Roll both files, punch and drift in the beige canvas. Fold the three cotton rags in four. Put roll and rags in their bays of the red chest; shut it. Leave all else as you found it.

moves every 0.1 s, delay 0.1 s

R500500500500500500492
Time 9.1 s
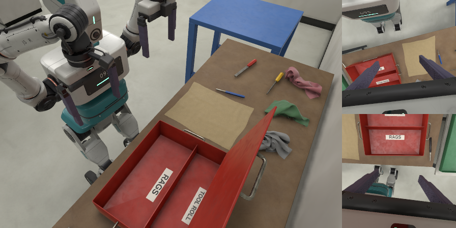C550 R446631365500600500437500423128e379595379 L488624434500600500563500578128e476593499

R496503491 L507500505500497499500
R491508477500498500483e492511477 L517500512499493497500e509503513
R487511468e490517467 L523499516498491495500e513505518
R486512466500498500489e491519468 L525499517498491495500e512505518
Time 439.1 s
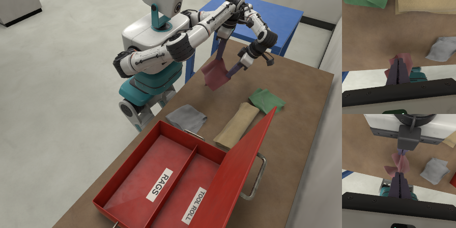C550 R557672484493600503454500411002e508623433 L571693477460590520455500411003e591643538

hold
hold
hold
hold
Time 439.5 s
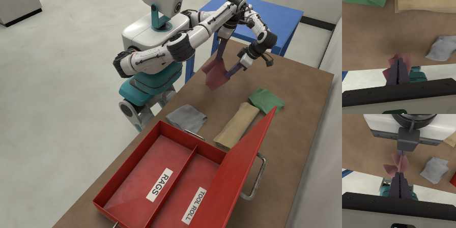C550 R557672484491599504454499411002e508624433 L570694477459589520455499411003e591644538

hold
hold
hold
hold
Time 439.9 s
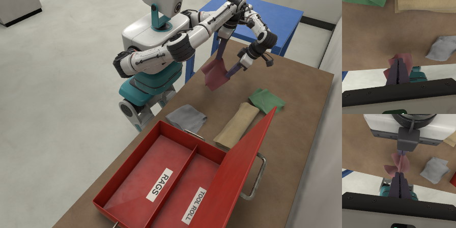C550 R557672484491599504454499411002e508623433 L570694477459589520455499411003e591644538

hold
hold
hold
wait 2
R500500500499500498500 L504494498498500497500
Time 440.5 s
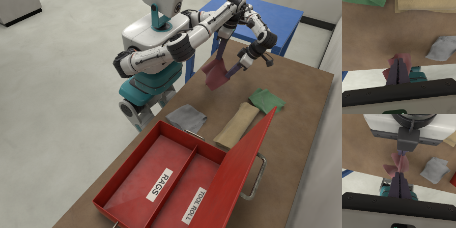C550 R557672484491600504454500411002e508623433 L570694477459589520455499411003e591644538

R500500500498500496500 L509488496497500493500
R499499501498500495500 L511483495496500491500
R499499501498500495500 L512481494495500491500
R500500500497500495500 L513481494495500491500e494482502
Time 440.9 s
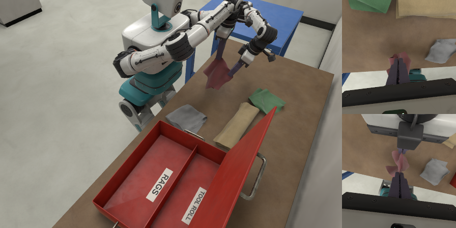C550 R556672485496600502454500411002e507622432 L573689476467593516455499411003e590640538

R500500500497500495500 L512481494496500491500e492479502
R500500500498500495500 L509482495496500491500e491478504
R500500499498500496511e494493499 L507485496496500492500e493482506
L504488498497500494500
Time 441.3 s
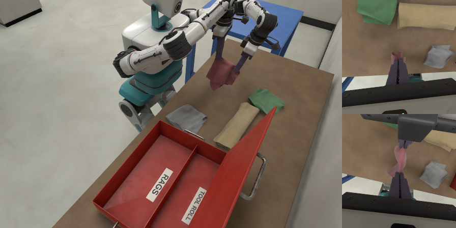C550 R556672485504600498454500411002e505620431 L578681473480597510455499411003e587632540

R500498500499500499524 L502491499497500495500
L500492500498500496500
R500497499500499500527 L499491501498500496500
R497497496501494498500 L500490501496503494500
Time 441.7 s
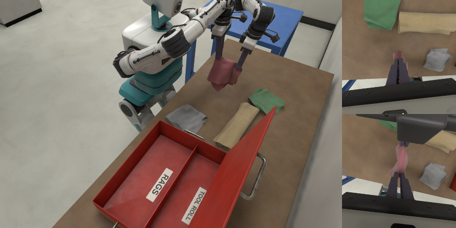C550 R556672484506600496454499411019e504618432 L579676473488599505455499411003e586628542

R492497492501488496500 L501489501495505493500
R485497486501485496500 L501487501494505492500
R480497481501485496505 L502486502494505492500
R476497478501485496500 L503485504494506492500
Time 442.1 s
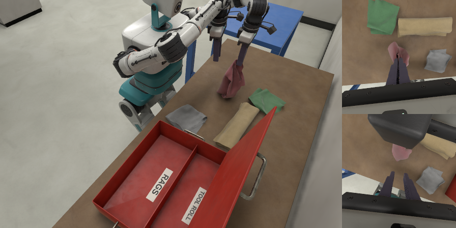C550 R553670481511599499468502405029e500619424 L580671473499600498450498413003e585625546

R474497476500485496503 L503485505494506493500e496491516
R474497476500486496500 L502485505494505493500e496492517
R476498478501486496503 L502485506495505492500
R482498482501485496500e476511476 L502486506495505492500
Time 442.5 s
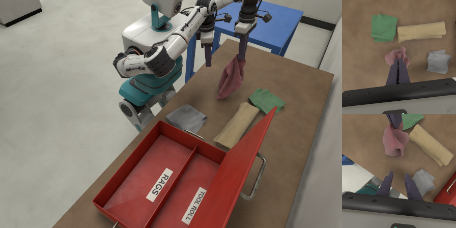C550 R542669471519598503491505401037e488623409 L581665475510599488442496418003e584622553

R488499487501485496503e481510481 L502487505494506492500
R494499492502485496500 L501489506493507493500
R499500495504485495500 L500490506493508495500
R504501494505484495500 L499490506493509495500
